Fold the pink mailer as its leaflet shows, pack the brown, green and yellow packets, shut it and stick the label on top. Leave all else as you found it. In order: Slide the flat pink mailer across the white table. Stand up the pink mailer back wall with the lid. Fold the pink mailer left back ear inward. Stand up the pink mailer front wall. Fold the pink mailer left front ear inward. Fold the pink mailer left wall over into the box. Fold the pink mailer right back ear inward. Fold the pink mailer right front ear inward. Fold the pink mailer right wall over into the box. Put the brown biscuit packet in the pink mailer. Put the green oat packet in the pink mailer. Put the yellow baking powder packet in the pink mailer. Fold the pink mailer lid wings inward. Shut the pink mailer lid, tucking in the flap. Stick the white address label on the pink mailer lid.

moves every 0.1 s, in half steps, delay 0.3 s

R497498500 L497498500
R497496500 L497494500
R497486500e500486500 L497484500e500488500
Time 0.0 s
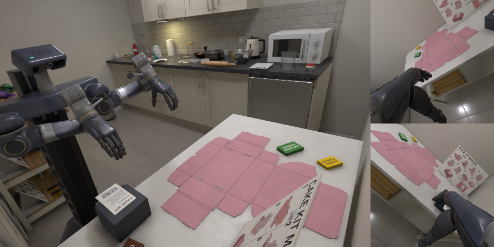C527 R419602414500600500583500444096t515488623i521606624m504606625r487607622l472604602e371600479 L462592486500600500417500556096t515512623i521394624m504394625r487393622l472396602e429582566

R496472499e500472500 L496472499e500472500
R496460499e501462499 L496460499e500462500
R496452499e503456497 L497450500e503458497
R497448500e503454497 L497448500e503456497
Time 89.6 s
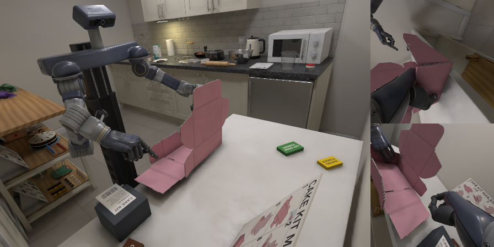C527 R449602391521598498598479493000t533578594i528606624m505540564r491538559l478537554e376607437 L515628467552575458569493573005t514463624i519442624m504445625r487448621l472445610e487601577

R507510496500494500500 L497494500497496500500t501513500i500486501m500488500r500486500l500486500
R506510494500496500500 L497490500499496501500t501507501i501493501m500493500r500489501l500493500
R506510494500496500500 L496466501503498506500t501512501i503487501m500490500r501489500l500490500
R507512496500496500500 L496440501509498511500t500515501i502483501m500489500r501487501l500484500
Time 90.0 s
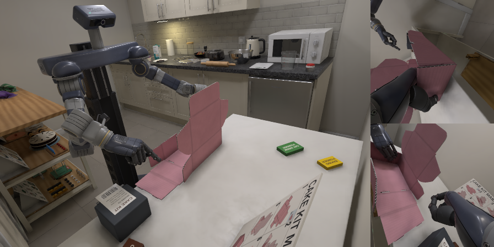C527 R451605390521598499598479497000t533578594i528606624m505540564r491538559l478537554e377607436 L515627467554574460566493575013t514467623i516438624m504440625r487443621l472439610e487601577

R507512496499496499500 L496430501510498513500t500516500i503483500m500483500r500482501l499481500
R506510494499494499500 L493434496509500514500i502491500m500486500r500486500l501486499e531448474
R506510494 L480452478512498520500i502499500r500492499l501495499e526450459
R507510496500496500500 L467474460515496525500t500502500i501501500e519458437
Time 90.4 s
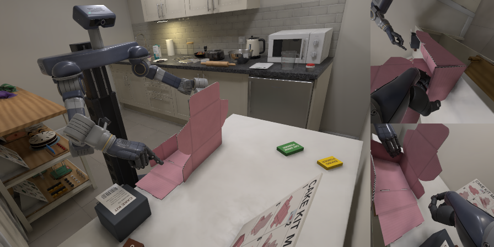C527 R452608388520598500598480500000t533578594i528606624m505540564r491538559l478537554e377606435 L515618467550579464565494576047t515484624i519419626m504425625r488426622l472421610e489597575

R507512496500494500500 L460494450516494529500r500499500e509468428
R506510494500494500500 L460510450516494529500
R506510494500496500500 L471536464512496522500
R507510496500496500500 L484560479507496513500
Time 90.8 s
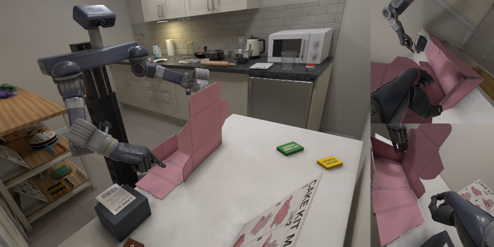C527 R454611387521598501598479504000t533578594i528606624m505540564r491538559l478537554e378604435 L508610459534591475563498577062t515492624i521415626m504414625r488414621l473412609e495585562

R508510497500496500500 L493576490506498508500
R508510497499496499500 L497578494504498507500
R507510496499494499500 L499556499e491516492
R506510494500494500500 L499532501501500501500
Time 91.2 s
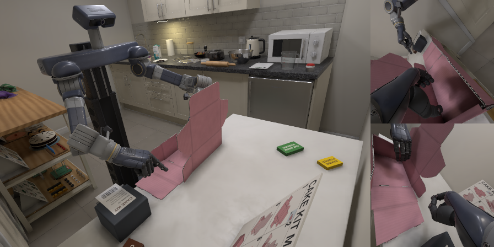C527 R456613385520598502598480507000t533578594i528606624m505540564r491538559l478537554e379603434 L503620453523596482561500579062t515492624i521415626m504414625r488414621l473412609e494586555

R506510494500496500500 L500520503
R506510497500496500500 L497518503
R504504499 L499520504
hold
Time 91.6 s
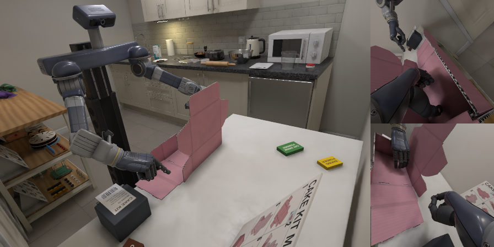C527 R458616384520598502597479511000t533578594i528606624m505540564r491538559l478537554e381601433 L503631453520597484561500579062t515492624i521415625m504414625r488414621l473412609e491591553

Li502498500
hold
hold
Lt501500501i502497501
R501500501
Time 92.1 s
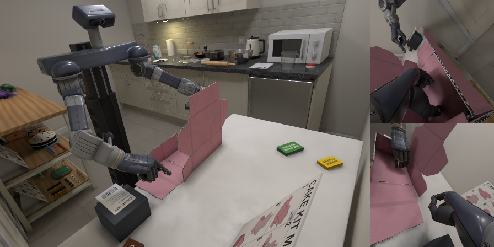C527 R458617383521598503597479513000t533578594i528606624m505540564r491538559l478537554e381600433 L503631453520597483561502579062t514492624i520416625m504414625r488414621l473412609e491592554

R503502500
L500518503i502497501
Lt501501500i503496501
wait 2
R506504508500512506500 L500516503i502496500
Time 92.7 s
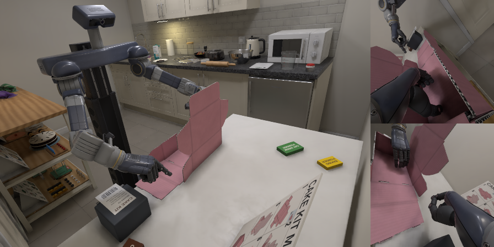C527 R459617383520598503597479513000t533578594i528606624m505540564r491538559l478537554e382600433 L503631453520597483561501579061t515491625i520416625m504414625r488414621l473412609e491591553

R512508517500524514500 L500514503i502495500
R515510522500528517500 L500510503503498497500t500502499
R515510522502528516500 L501508501i502495499
R513510521502528516500 L501504501t499500500
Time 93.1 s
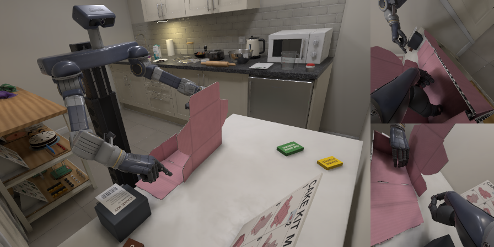C527 R459618384519598502598481509000t533578594i528606624m505540564r491538559l478537554e382601433 L503631453520597483561502579061t516491625i521416626m504414625r488414621l473412609e491591553

R512514517499526516500 L500502500504498499500
R507524515500518511500 L500498500i500497500
R504532513502512507500 L499496501501498499500i499498500
R500542508 L499492501
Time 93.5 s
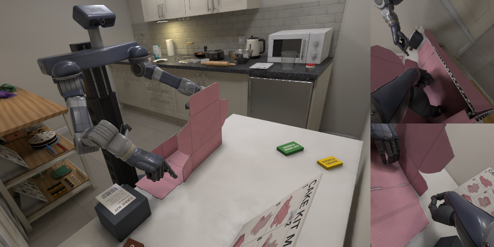C527 R462620388507600500599494487000t533578594i528606624m505540564r491538559l478537554e383604437 L504631453520597483560502580064t515493624i523413625m504414625r488414621l473412609e491591554

R499548504499502501500 L499490501500498497500i499502500
R497540503 L501490501i499503501
R496526504 L501492501500498500500
R489512511 L497494503
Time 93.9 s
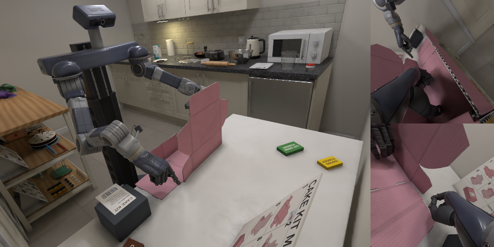C527 R463628390500600500597500477000t533578594i528606624m505540564r491538559l478537554e383607440 L504631453520597485559500581064t515492625i522411625m504414625r488414621l473412609e491591553

R479504519 L494498506i500501500
R475504520i501503498 L494500506
R475500517i501503497 L493500504
R489486509
